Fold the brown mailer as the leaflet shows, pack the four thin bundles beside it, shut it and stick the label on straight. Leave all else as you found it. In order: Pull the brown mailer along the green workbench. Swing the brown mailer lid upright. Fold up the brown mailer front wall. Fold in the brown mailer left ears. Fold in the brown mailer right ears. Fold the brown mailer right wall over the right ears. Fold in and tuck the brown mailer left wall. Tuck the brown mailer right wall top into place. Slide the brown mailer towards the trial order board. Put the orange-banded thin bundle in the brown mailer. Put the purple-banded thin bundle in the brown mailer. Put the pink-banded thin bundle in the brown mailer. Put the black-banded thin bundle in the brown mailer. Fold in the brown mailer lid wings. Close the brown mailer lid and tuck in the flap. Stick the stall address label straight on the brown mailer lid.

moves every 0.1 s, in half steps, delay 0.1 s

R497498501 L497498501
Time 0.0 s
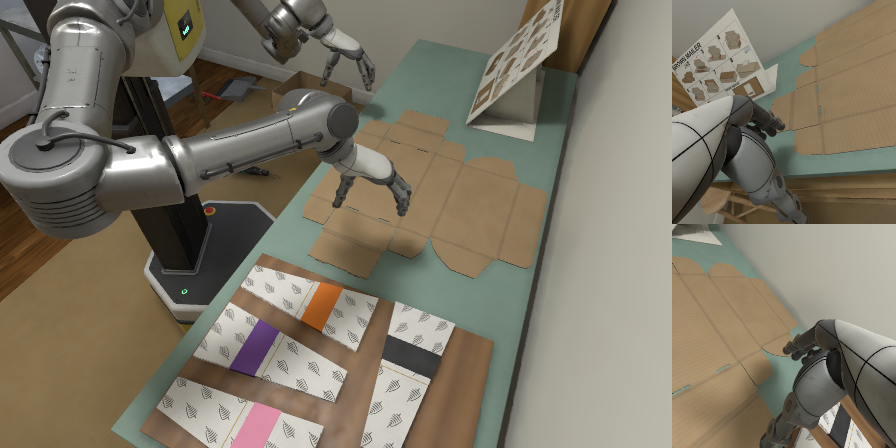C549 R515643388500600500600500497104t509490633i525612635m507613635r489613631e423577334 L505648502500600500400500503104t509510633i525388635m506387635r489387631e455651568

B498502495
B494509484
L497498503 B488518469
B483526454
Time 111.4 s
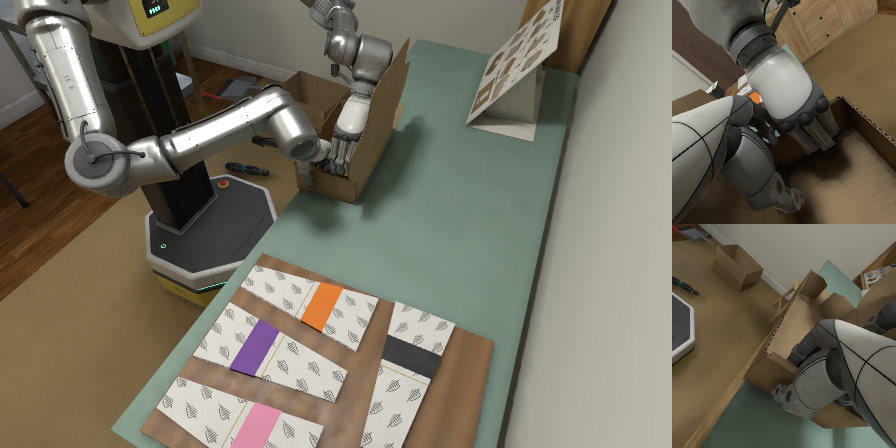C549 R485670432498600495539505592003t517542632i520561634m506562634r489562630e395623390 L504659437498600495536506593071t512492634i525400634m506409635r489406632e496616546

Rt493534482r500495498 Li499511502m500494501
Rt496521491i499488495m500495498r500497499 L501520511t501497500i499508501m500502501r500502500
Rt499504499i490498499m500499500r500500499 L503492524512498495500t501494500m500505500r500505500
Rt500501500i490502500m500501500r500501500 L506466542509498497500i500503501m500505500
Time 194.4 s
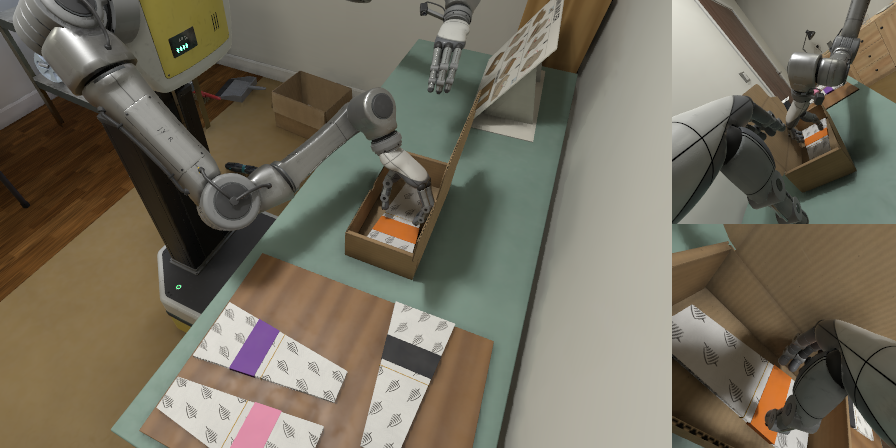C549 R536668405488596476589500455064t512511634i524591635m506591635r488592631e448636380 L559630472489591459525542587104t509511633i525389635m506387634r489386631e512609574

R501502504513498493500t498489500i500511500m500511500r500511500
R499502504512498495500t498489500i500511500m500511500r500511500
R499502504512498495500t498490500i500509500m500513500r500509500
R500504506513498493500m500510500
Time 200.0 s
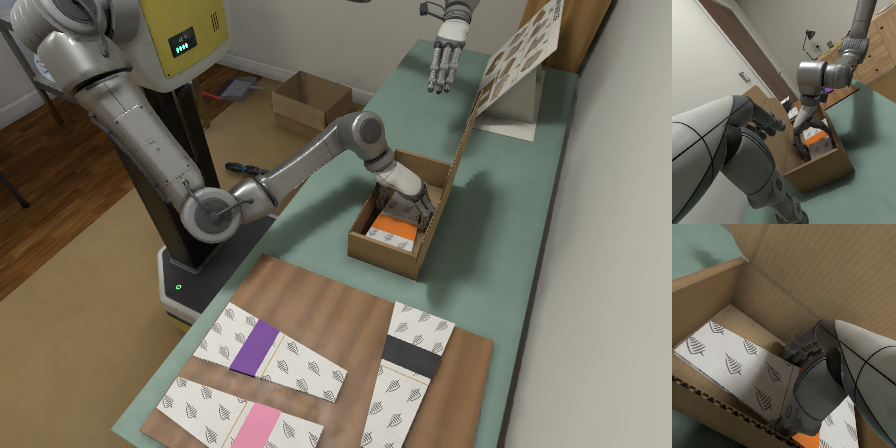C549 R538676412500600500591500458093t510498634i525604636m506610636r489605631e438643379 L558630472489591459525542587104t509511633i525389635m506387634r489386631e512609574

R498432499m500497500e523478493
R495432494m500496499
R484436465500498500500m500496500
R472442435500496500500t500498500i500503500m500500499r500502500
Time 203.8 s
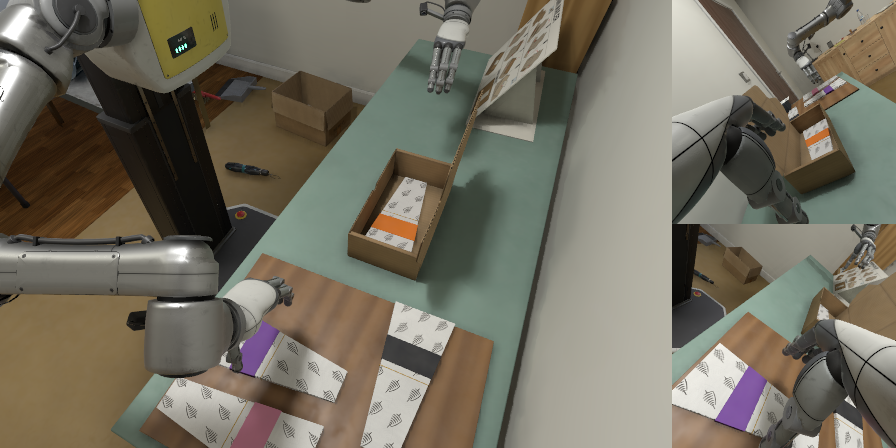C549 R466652325500600500540500592104t509488632i525610636m506615634r489615630e376595325 L558630472489591459525542587104t509511633i525389635m506387634r489386631e512609574

hold
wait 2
R499524502
R499552504
R499562504498502499500
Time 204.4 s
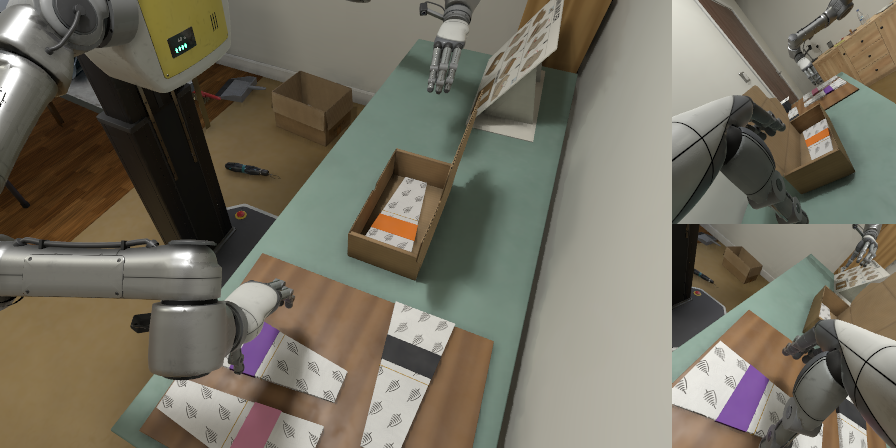C549 R466656326500600501540499592104t509488632i525610636m506615634r489615630e376597325 L558630472489591459525542587104t509511633i525389635m506387634r489386631e512609574

R499560504
R499552504
R499546502500500500500
R497544501
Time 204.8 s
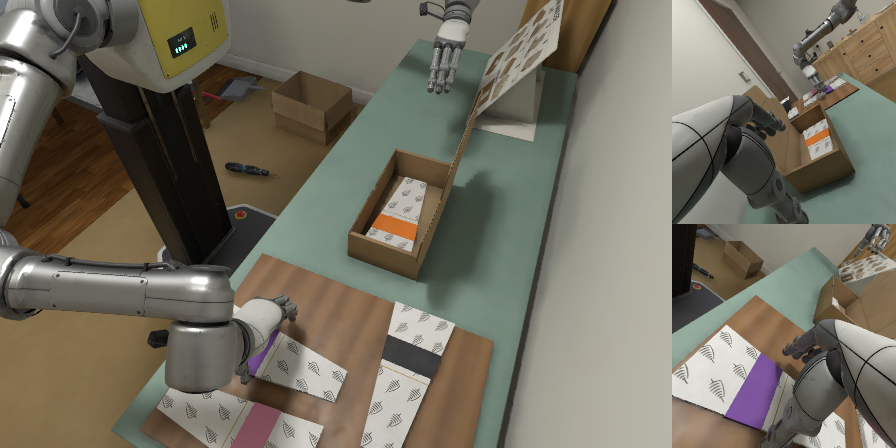C549 R466669326500600500541500591104t509488632i525610636m506615634r489615630e377604327 L558630472489591459525542587104t509511633i525389635m506387634r489386631e512609574

R497540503
R497524501
hold
Ri500505498
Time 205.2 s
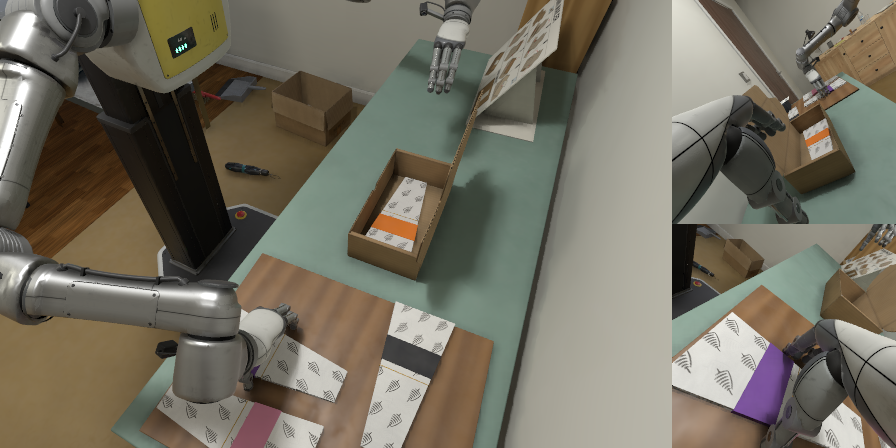C549 R466675326500600501541499591104t509488632i525610636m507615634r489615630e379608329 L558630472489591459525542587104t509511633i525389635m506387634r489386631e512609574

Rt501508502i500501500m500500501r500499501
Rt502512502i500497500m500496502r500495501
Rt502514502i500494500m500493502r500492501
Rt502512501i500491500m500490501r500490500
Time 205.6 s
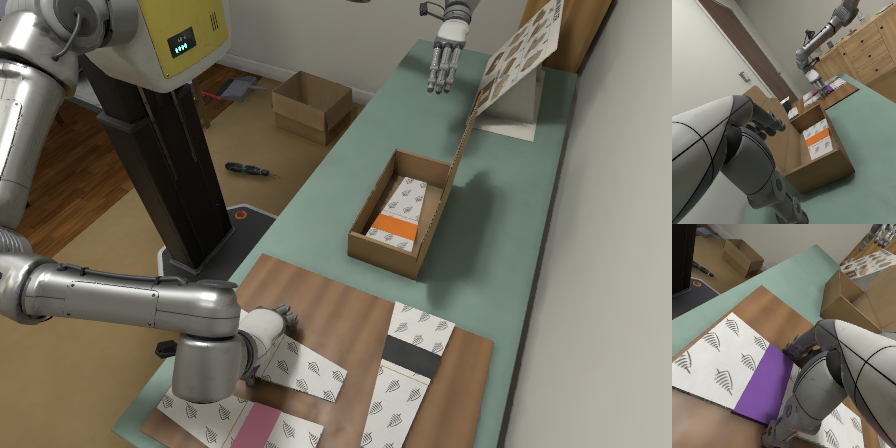C549 R466675326500600501541499591098t510497634i525608636m507614635r489612631e379608329 L558630472489591459525542587104t509511633i525389635m506387634r489386631e512609574

Rt502511500i500490499m500488500r500489500
Rt500499500i500502500r500489500
Rm500489501r500489500
Rm500488501r500500501
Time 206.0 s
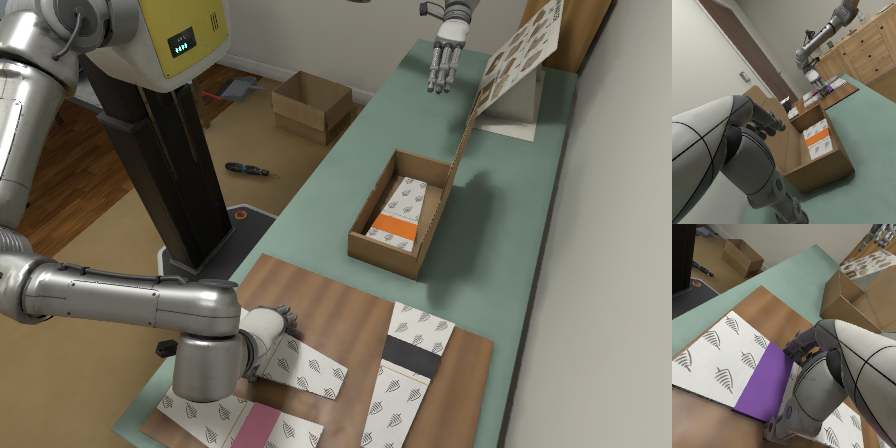C549 R466675326500600501541499591091t510499633i525606635m507606634r489600631e379608329 L558630472489591459525542587104t509511633i525389635m506387634r489386631e512609574

Rm500486501r500502500
Rm500487500
Rt500510501i500495501m500498500r500499500
Rt501529501i499485502m500494500r500496500
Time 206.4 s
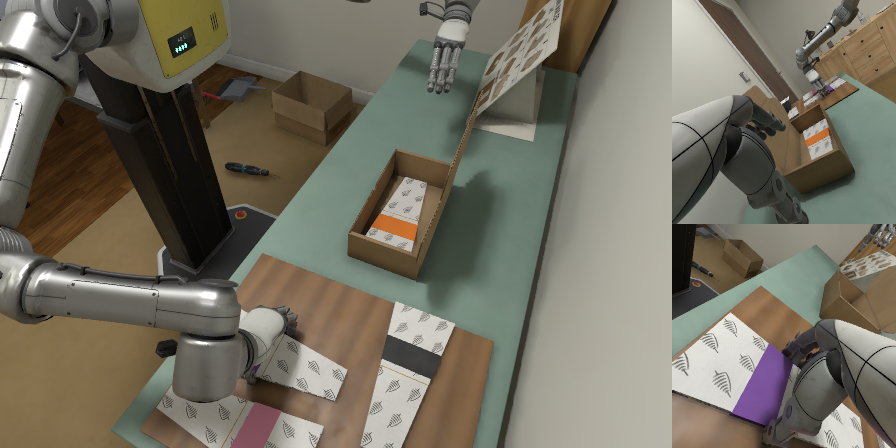C549 R466675327501600501541499591091t510496633i525607635m507600635r489601631e379608329 L558630472489591459525542587104t509511633i525389635m506387634r489386631e512609574

Rt503546497i499476502m499489500r500494500
Rt503548495i499476501m499485500r500493500
Rt503547494i499476501m499483499
Rt503546494r500492500
Rt502546494m500483499
Rt502546494i499475501
Rt502546494
Rt502546494
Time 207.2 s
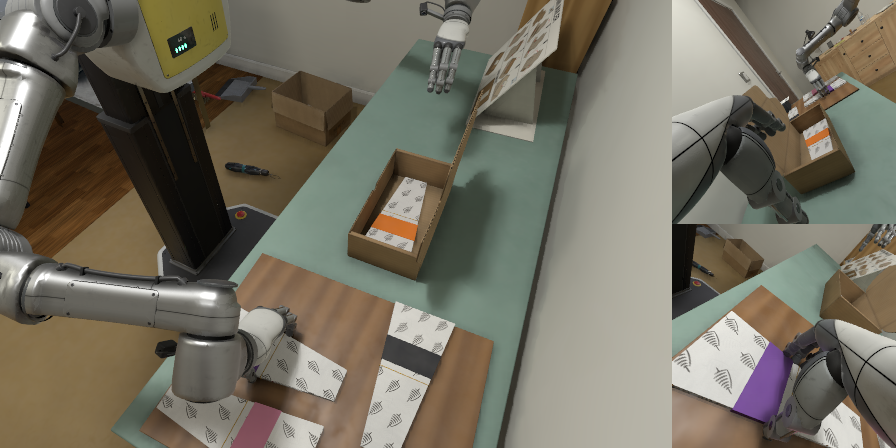C549 R466675326500600501541499591085t510501634i525603636m507601635r489600631e379608329 L558630472489591459525542587104t509511633i525389635m506387634r489386631e512609574

Rt502546494
Rt502546494
Rt502546494
R498500499t502546494
R498488499t502546494
R499470502t501546494
R505442506498504499500t501546494
R512424510500508500500t501546494
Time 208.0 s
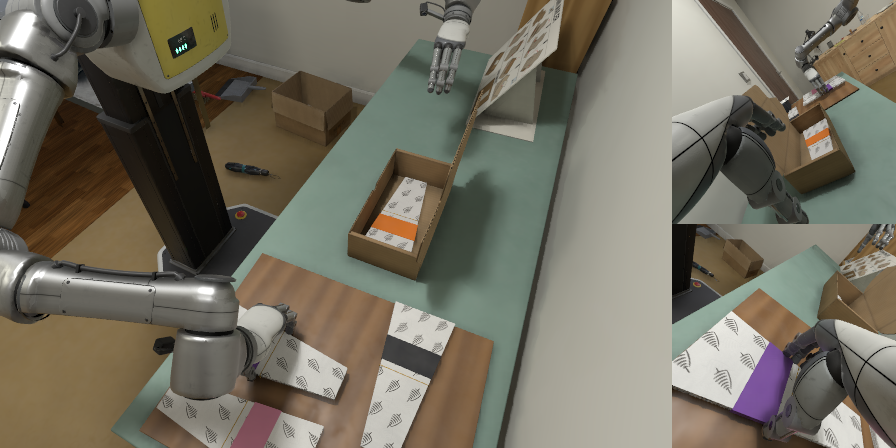C549 R467671326500600500541500591085t510501634i525603636m507601635r489599631e378606328 L558630472489591459525542587104t509511633i525389635m506387634r489386631e512609574

R526432517500518500500t501546494
R543454524500526500500t501546493
R554470530500532500500t501546493
R559478533500534500500t501545493
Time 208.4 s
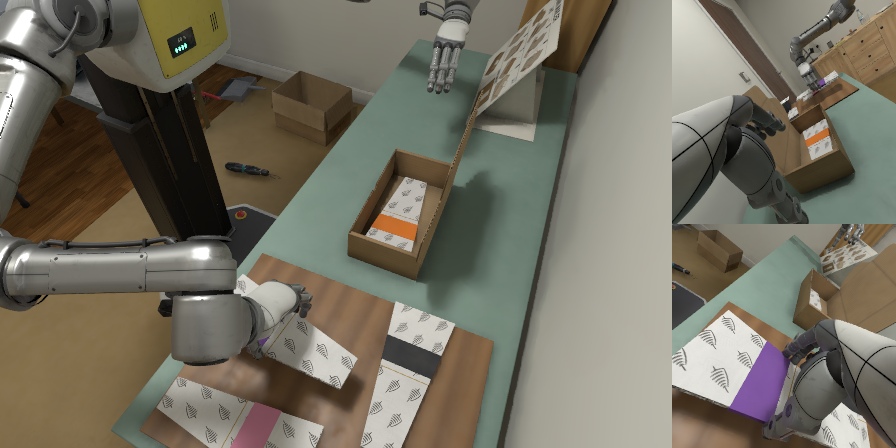C549 R474659330500600500555501583084t511502634i525602636m507601635r488599631e378602327 L558630472489591459525542587104t509511633i525389635m506387634r489386631e512609574

R558480535501536498500t501545494r501492500
R560478536501536498500t501545494
R560480536501536498500t501545494
R561480534499536497500t500545494i499477500
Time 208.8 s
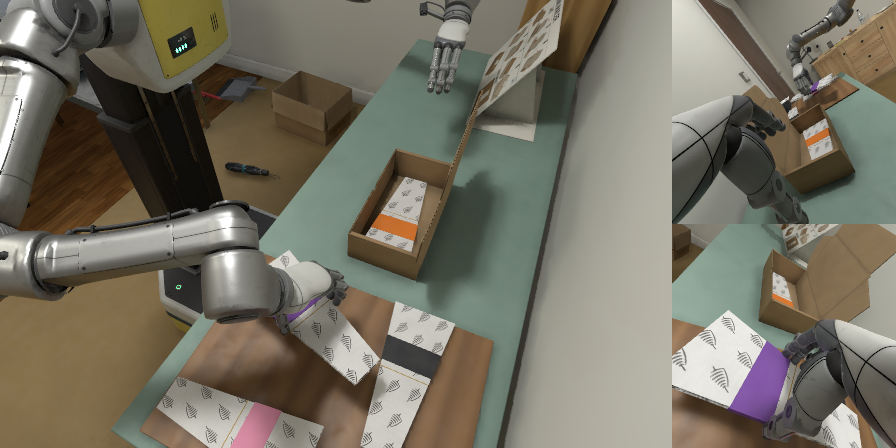C549 R487654337499600500576501565084t511502634i525602636m507601635r489599631e383604327 L558630472489591459525542587104t509511633i525389635m506387634r489386631e512609574

R560482536499536497500t500545494
R559480540499536497500t500546494
R554484547501536498500t500546494
R550488554501536498500t500546494i498477501
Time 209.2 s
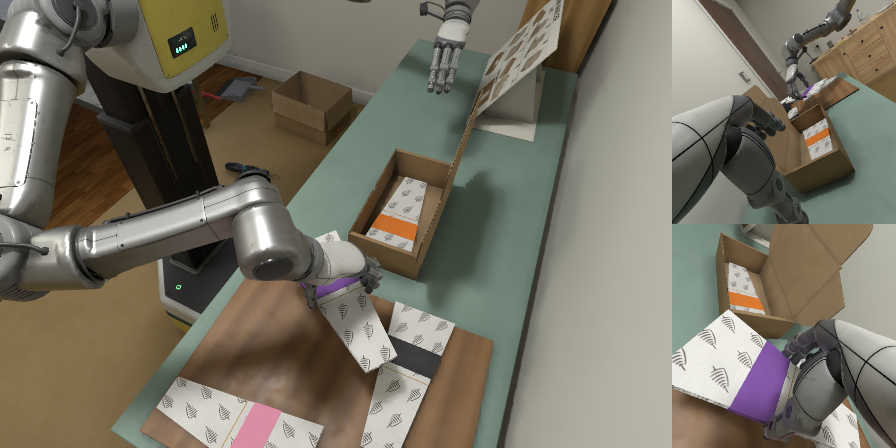C549 R501650345499600500591501542084t511501634i525602636m507601635r489599631e391607328 L558630472489591459525542587104t509511633i525389635m506387634r489386631e512609574

R545494563498536499500t500545494
R543494570498536499500t500545494
R542496578499536497500t500545494
R539500582499536497500t500545494
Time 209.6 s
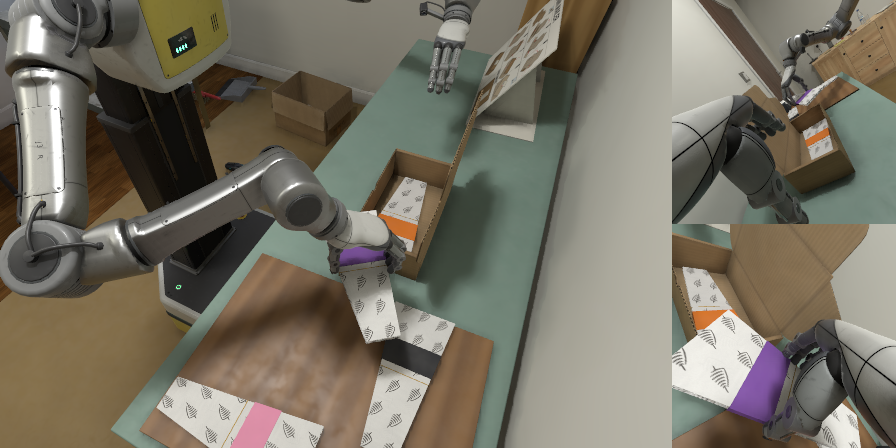C549 R511649359499600500599501515084t511502634i525602636m507601635r489599631e401615333 L558630472489591459525542587104t509511633i525389635m506387634r489386631e512609574

R538500579498536499500t500545494
R538498579498536499500t500545494
R537498581500536500500t500545494
R539500582500536500500t500545494
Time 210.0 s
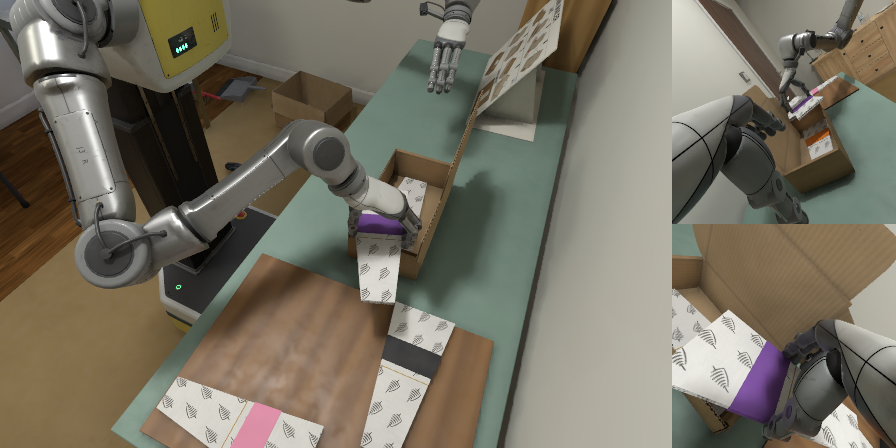C549 R521649376500600500599500487084t511502634i525602636m507601635r489599631e416626344 L558630472489591459525542587104t509511633i525389635m506387634r489386631e512609574

R539502582498534499500t500545494
R539502582498530499500t500545494
R540504586498522499500t500545494
R541508589498514499500t500545494e569504568
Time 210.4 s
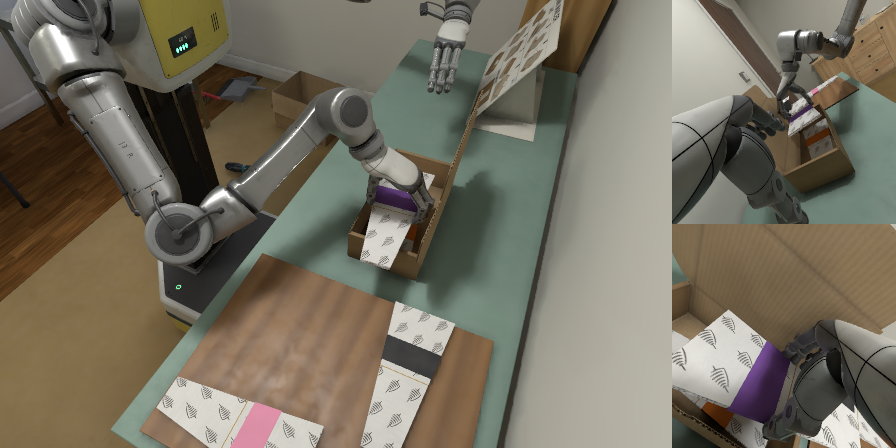C549 R530650394500600501593500463084t511502634i525602636m507601635r489599631e433632359 L558630472489591459525542587104t509511633i525389635m506387634r489386631e512609574

R541512589500508500500t500545494e563498566
R539512584t499545494e555498564
R524508552t499545494
R505500516t499545494
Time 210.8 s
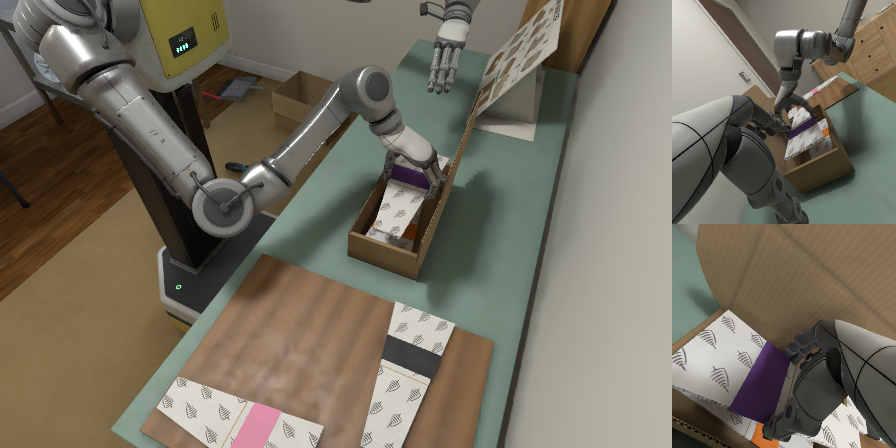C549 R539652413499600500591501459084t511502634i525602636m507601635r489599631e447633374 L559631472489591459525542587104t509511633i525389635m506387634r489386631e512609574

R496498499t499545494
Rt499545494r500492501
Rt499545494
Rt499545494
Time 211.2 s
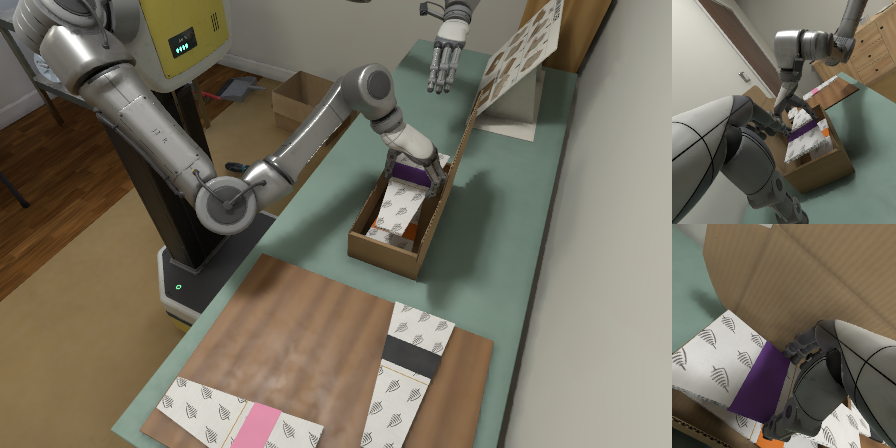C549 R540652413500600500591500459084t511502634i525602636m507601635r489599631e448633375 L558630472489591459525542587104t509511633i525389635m506387634r489386631e512609574

R498498499t499545494r500493500
Rt499545494
Rt499545494
Rt499545494
Rt499545494
Rt499545494
R497500497t499545494
R494506494500502500500t499545494
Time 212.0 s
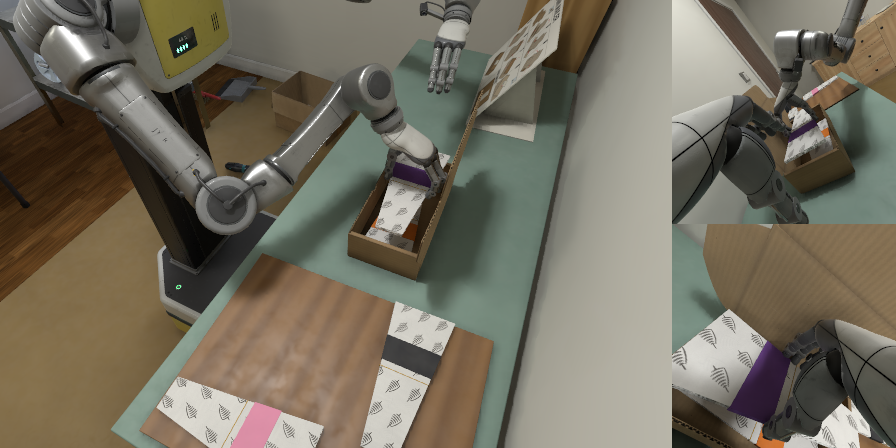C549 R540653413500600500591500459084t511502634i525602636m507601635r489599631e448633375 L558630472489591459525542587104t509511633i525389635m506387634r489386631e512609574

R494520494t498545494
R495536496t498545494
R496546499t498545494
R497550501t498545494
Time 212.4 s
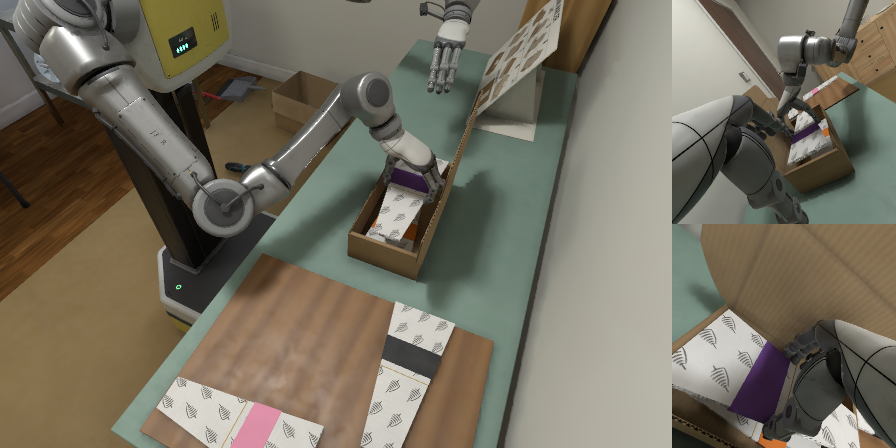C549 R539657412500600500591500458084t511502634i525602636m507601635r489599631e446635375 L558630472489591459525542587104t509511633i525389635m506387634r489386631e512609574

R497550501t498545494
R498550499t498545494e489510503
R496544499t498545494r501493500
R497534497t498545494
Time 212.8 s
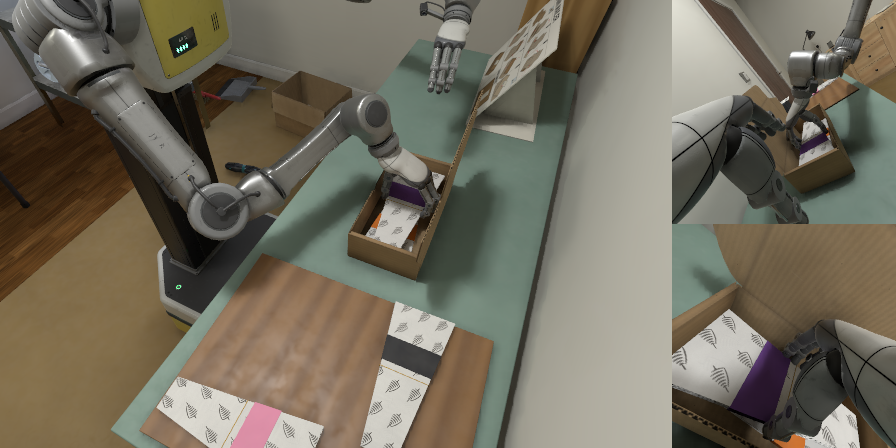C549 R539669412499600500591501458084t511502634i525602636m507601635r489599631e443638376 L558630472489591459525542587104t509511633i525389635m506387634r489386631e512609574

R496520499t498545494
Rt498545494
Rt498545494r500492500
R498502499t498545494
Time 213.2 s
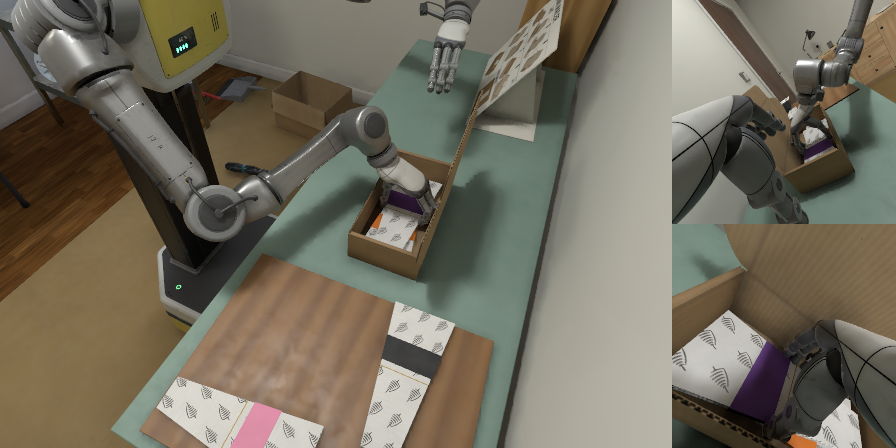C549 R539674412500600500591500458084t511502634i525602636m507601635r489599631e441639377 L558630472489591459525542587104t509511633i525389635m506387634r489386631e512609574

Rt497545494
Rt498523499i499488501m500492500r500496500
Rt500501500i501500500m500500501r501500500
Rt500499500i500501500m500501500r500501500
Ri500501500r500501500
Rt500501500i500501500m500501499r500501500
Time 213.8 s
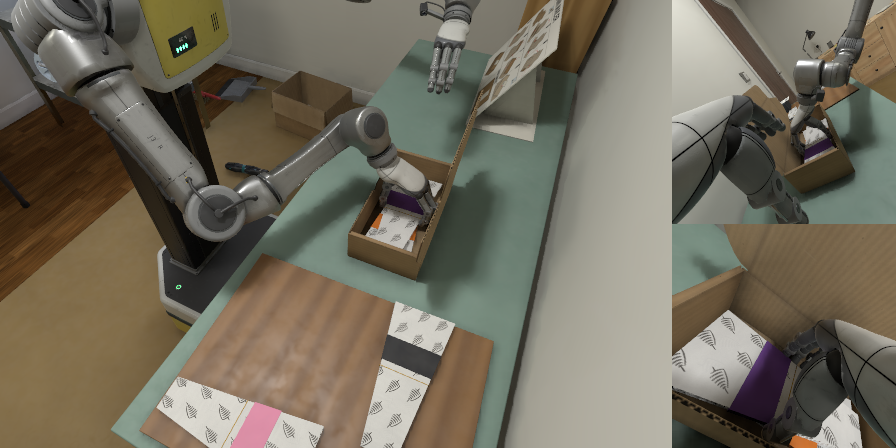C549 R539674412500600500591500458088t510499633i525604636m507602635r489600631e441640377 L558630472489591459525542587104t509511633i525389635m506387634r489386631e512609574

Rt500501500m500501500r500502500
Rt499496500i500502501m500505500r500505500
Rt499494500i499504500m500505500r500507500
Rt499495500i500506499m500504500
Rt500499500i500503499
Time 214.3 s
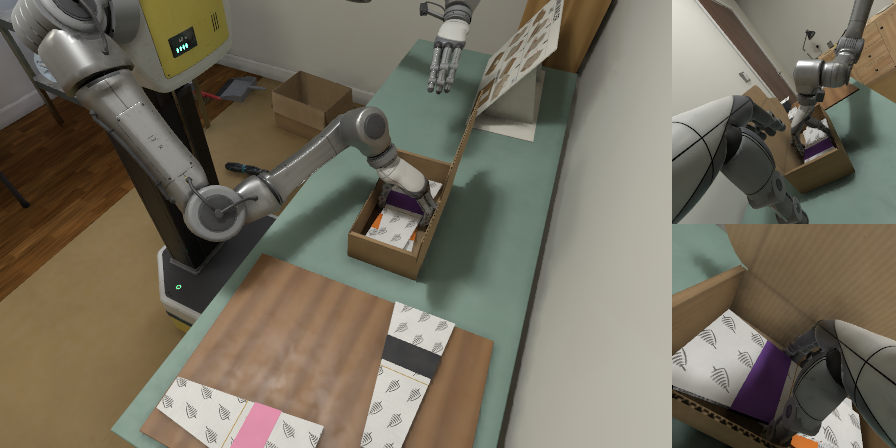C549 R539674412500600500591500458096t510495633i525608636m507607635r489605631e441640377 L558630472489591459525542587104t509511633i525389635m506387634r489386631e512609574

Ri500502499
Ri500499500
R498484499
R498462499
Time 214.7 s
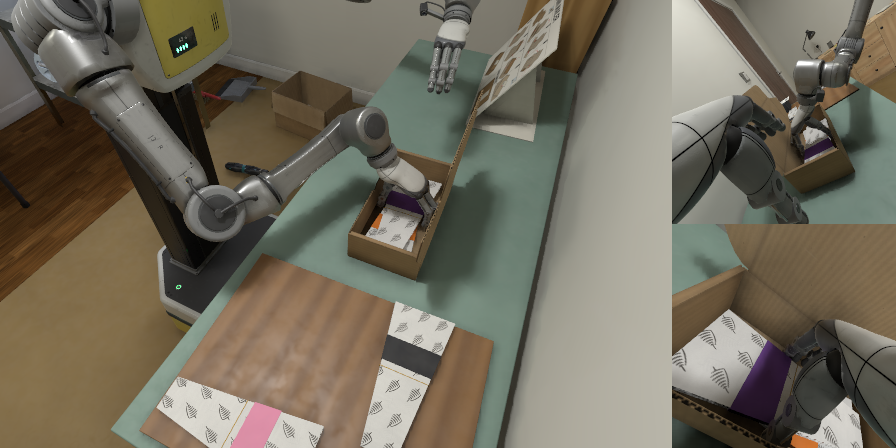C549 R539674412500600500591500458097t509494634i525606637m507608635r489608631e441640377 L558630472489591459525542587104t509511633i525389635m506387634r489386631e512609574

R496446499i500503498
R496442499
R490442480
R475442446500498500500e490478453
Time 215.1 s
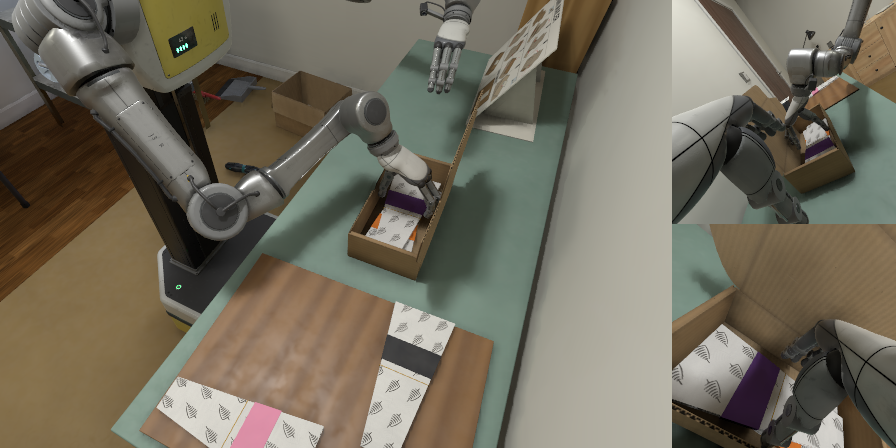C549 R539664412500600500591500458096t509494633i524604637m507608635r489608631e443637376 L558630472489591459525542587104t509511633i525389635m506387634r489386631e512609574

R462448421500492500500t499496500i501508498m499504501r500505500e470476430
R455458410500486500500t499494499i501511497m499507500r500507499
R452472407499480502500
R452482405499474502500m500503499
